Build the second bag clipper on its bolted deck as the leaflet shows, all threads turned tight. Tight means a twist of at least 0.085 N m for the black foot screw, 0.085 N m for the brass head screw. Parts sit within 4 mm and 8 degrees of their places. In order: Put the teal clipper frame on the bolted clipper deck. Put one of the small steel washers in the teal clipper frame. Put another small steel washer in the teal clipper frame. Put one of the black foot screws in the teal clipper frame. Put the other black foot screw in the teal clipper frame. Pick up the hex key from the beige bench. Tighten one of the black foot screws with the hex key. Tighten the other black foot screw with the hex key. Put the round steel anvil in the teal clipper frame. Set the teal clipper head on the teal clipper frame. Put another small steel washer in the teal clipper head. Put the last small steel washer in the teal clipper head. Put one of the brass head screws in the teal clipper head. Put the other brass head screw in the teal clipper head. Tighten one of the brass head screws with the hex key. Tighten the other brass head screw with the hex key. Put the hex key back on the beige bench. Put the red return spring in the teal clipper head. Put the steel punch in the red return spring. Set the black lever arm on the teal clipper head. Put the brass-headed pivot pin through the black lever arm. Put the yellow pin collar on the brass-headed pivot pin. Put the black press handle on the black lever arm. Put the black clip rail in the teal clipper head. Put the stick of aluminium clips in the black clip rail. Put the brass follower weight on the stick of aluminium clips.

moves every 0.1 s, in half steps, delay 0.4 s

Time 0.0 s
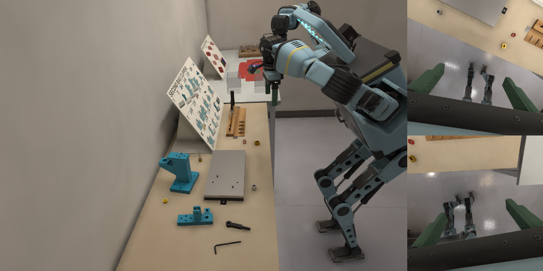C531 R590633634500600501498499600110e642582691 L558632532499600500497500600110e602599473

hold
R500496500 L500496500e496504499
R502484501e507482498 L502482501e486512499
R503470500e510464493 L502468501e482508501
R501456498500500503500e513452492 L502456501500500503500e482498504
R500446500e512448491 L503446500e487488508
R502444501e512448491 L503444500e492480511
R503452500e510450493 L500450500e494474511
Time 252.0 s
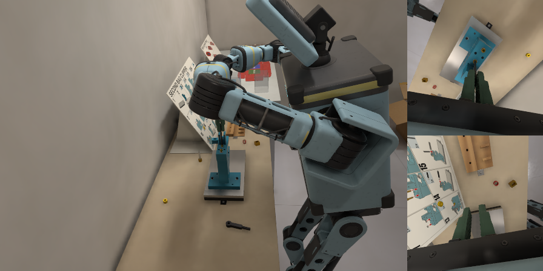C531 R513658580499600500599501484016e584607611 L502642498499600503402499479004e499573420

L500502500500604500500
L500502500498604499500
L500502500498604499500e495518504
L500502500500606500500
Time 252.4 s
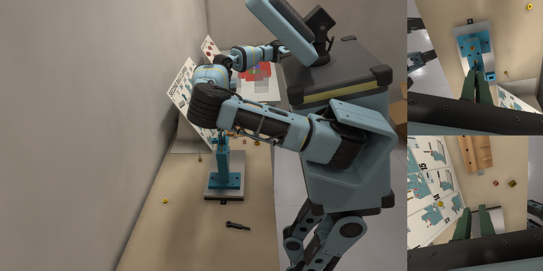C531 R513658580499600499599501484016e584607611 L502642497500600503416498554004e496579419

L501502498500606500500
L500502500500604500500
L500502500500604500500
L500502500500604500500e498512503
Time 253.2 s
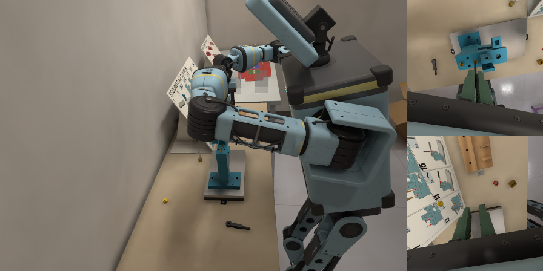C531 R513658580499600499599501484016e584608611 L502642497500600501553499584004e493588420

L501490498500506500500
L501488498500458500500
L500494500500418500500e506480499
L500500500500400500500
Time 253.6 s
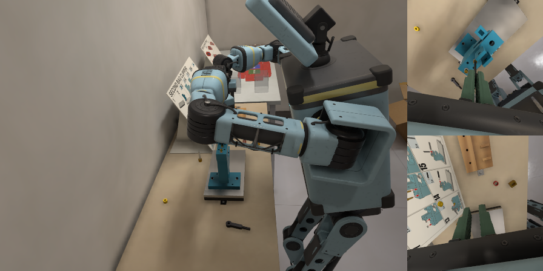C531 R513658580499600499599501484016e584608611 L502642497500600500595500532004e493590421

L500500500500396500500
L500502500500396500500
L500498500500398500500
L500498500500398500500e506478499
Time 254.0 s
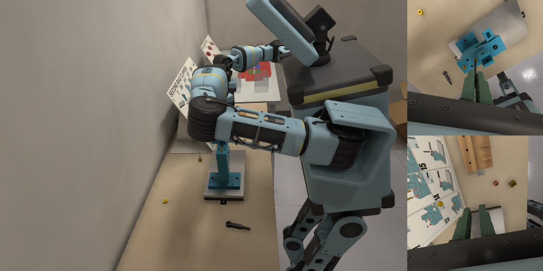C531 R513658580499600500599501484016e584607611 L502641497500600501582499558004e493588420

L500500500501396498500
L502500501501396498500
L500500500500396500500
L500500500500396500500e509474502
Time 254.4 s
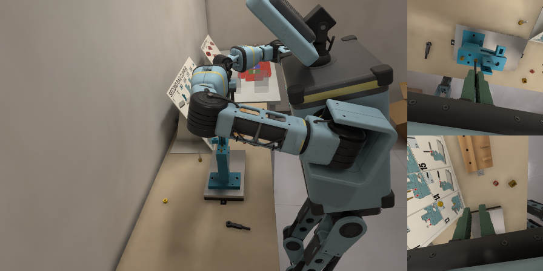C531 R513658580499600499599501484016e584607611 L502641497500600501509499600004e494585420

L500500500500396500500
L500500500500396500500
L500500500500396500500
L499498502500396500500
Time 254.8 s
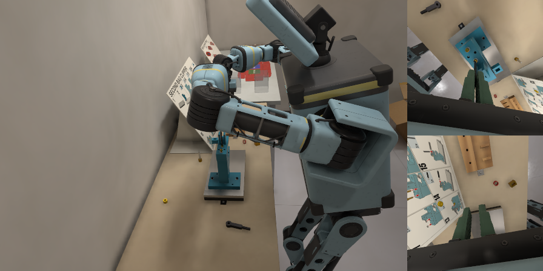C531 R513658580499600499599501484016e584607611 L502641497500600503436498577004e495581420

L500500500500396500500e515468504
L500500500500396500500
L500500500500398500500
L500498500500396500500
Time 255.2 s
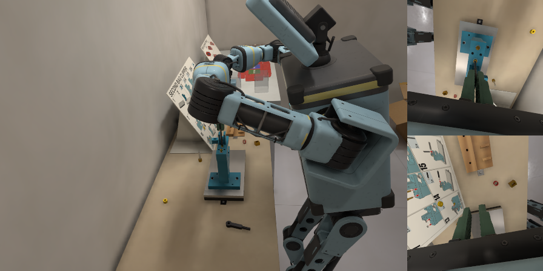C531 R513658580499600499599501484016e584607611 L502641497499600503401499511004e497575420

L498498499500396500500
L500500500500396500500e522468511
L500502500500398500500
L500500500500396500500
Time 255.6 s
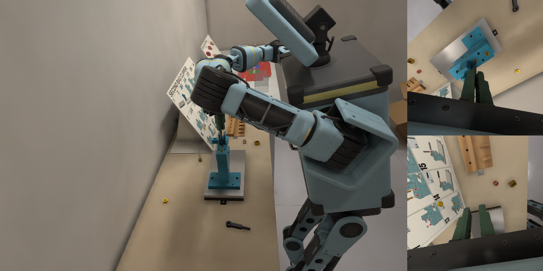C531 R513658580499600499599501484016e584607611 L502641497498600503421500438004e500569421

L500500500500396500500
L500498500500396500500
L500498500500398500500e530468520
L500500500500410500500
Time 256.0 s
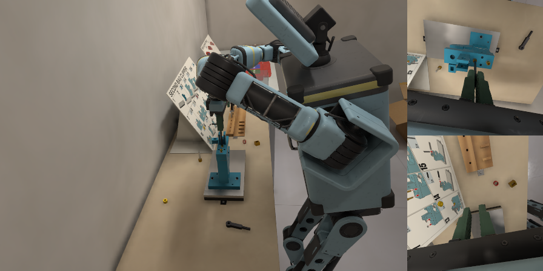C531 R513658580499600499599501484016e584607611 L502641497498600502487502401004e505563423

L500500500500426500500
L500504500500458500500
L500506500500484500500
L501510498
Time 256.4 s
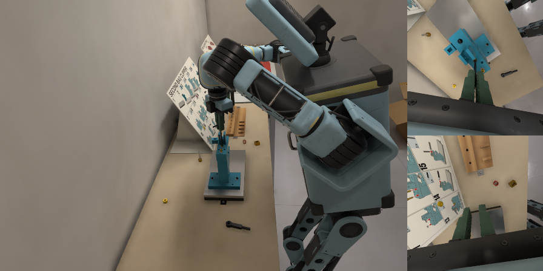C531 R513658580499600500599501484016e584607611 L502641498498600501559502419004e510556426

L500508500
L500506500
hold
hold
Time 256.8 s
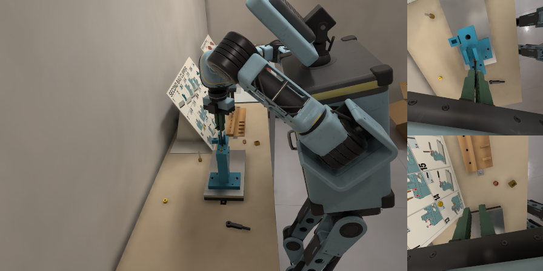C531 R513658580499600499599501484016e584607611 L502642498498600501579502438004e513553428

L500502500500544500500
L500502500500588500500
L500502500500604500500
L500502500500606500500
L500502500500606500500
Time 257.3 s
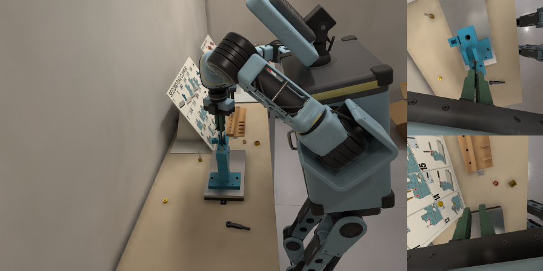C531 R513658580499600500599501484016e584607611 L502642498498600501579502438004e513554429

L500502500500606500500
L500502500501606498500e478528486
L500502500500606497500
L500502500500608500500
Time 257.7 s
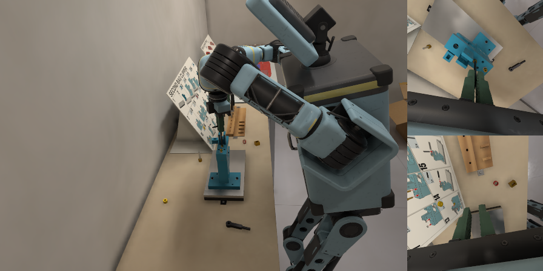C531 R513658580499600499599501484016e584607611 L502642498497600502520502402004e507560425

L500502500500608500500
L500502500500606500500
L500502500500606500500
L500502500500606500500e488526493
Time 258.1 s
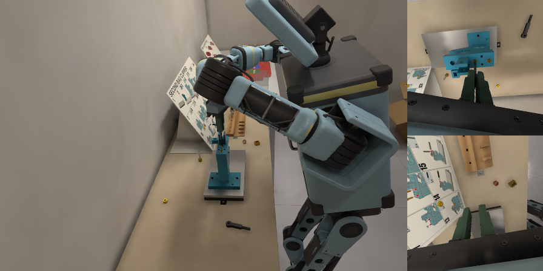C531 R513658580499600499599501484016e584608611 L502642498498600503454501411004e503566422

L500502500500606500500
L500502500500606500500
L500502500500606500500
L500502500500606500500e491524498
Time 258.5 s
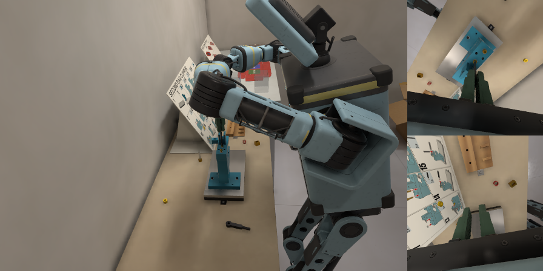C531 R513658580499600499599501484016e584608611 L502642498499600503402499479004e499573421

L500502500500606500500
L500502500498604499500
L500502500498604499500
L500502500500606500500e494518501
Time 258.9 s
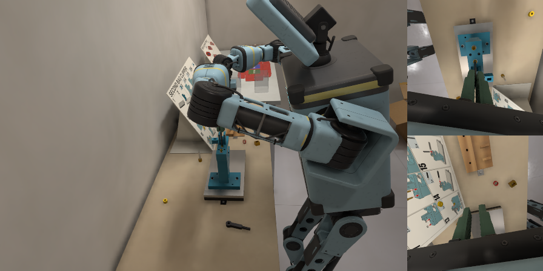C531 R513658580499600499599501484016e584607611 L502642497499600503411498545004e496578420

L501502498501604498500
L501502498500604500500
L500502500500604500500
L500502500498604499500e498514503
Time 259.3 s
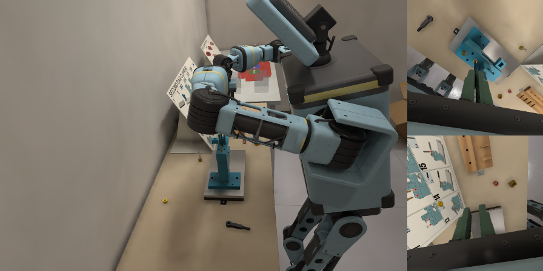C531 R513658580499600499599501484016e584607611 L502642497500600502469498595004e495583420

L500502500498602499500
L500502500500588500500
L500502500500568500500
L501496498500538500500
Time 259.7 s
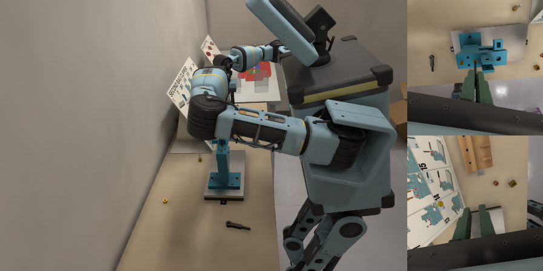C531 R513658580499600499599501484016e584607611 L502643497500600502545499589004e494587420

L500490500500506500500
L500488500500458500500
L500494500500418500500e504480498
L500500500500400500500
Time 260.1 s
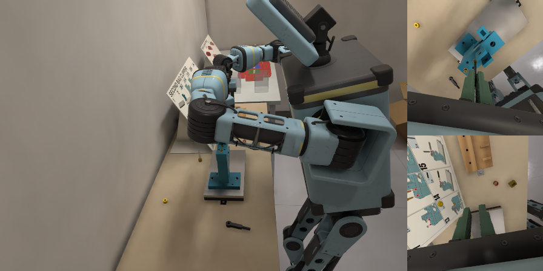C531 R513658580499600499599501484016e584607611 L502643497500600501593500536004e493590421

L500500500500398500500
L500500500500396500500
L500500500500396500500
L500498500500396500500e505478496
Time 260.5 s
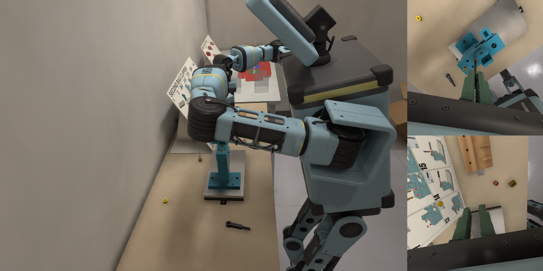C531 R513658580499600500599501484016e584607611 L502641497500600501582499558004e494588420

L500500500500396500500
L500500500501396498500
L500500500501396498500
L500498500500396500500e510472500
